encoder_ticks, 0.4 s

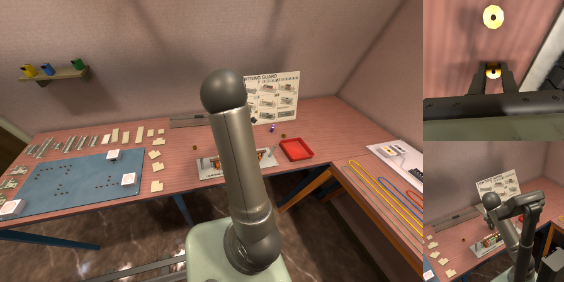R joints -19 34 -41 114 32 44 -153, 490 -110 13, 0 0 -100, -93 -37 0, 23. Torso joints 474. Base. Head -12 49. Camera 9 134 633, 65 -13 -75, -20 -98 0
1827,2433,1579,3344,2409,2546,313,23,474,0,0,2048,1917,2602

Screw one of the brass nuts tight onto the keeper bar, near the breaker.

1765,2391,1529,3359,2382,2576,362,1,473,0,0,2048,1917,2602
